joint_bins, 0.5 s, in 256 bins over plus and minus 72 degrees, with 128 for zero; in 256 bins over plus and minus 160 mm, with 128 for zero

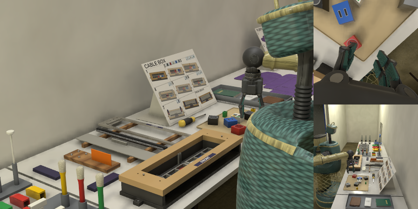R joints 138 73 57 122 109 95 -83, 560 -391 96, -1 1 -100, -78 -62 0, 59. Torso joints 366. Base. Camera -620 964 698, 77 -57 -30, -60 -80 -2

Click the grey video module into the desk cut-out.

129 138 125 111 119 136 96 134 128 128 128 128
